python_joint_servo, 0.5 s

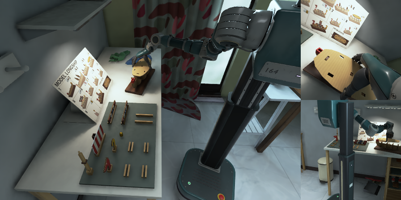R joints -54 8 94 80 65 -56 -18, -213 -649 138, 2 1 -100, 19 -98 -1, 96, tips 13 -16 121, 21 109 122, 3 109 123, -13 107 120, -28 112 97. Torso joints 795. Base. Camera 653 -196 695, -68 -30 -67, -41 91 1
arm.servo_j([-0.941, 0.133, 1.632, 1.398, 1.133, -0.985, -0.306])
arm.gripper.move(0.096)
arm.move_thumb(0.013, -0.016, 0.121)
arm.move_index(0.021, 0.109, 0.122)
arm.move_middle(0.003, 0.109, 0.123)
arm.move_ring(-0.013, 0.107, 0.120)
arm.move_little(-0.028, 0.112, 0.097)
torso.move(0.795)
base.move(0.000, 0.000, 0.000)

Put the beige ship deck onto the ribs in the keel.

arm.servo_j([-0.863, 0.194, 1.680, 1.250, 1.074, -0.967, -0.386])
arm.gripper.move(0.095)
arm.move_thumb(0.010, 0.000, 0.126)
arm.move_index(0.021, 0.105, 0.123)
arm.move_middle(0.004, 0.102, 0.124)
arm.move_ring(-0.013, 0.099, 0.122)
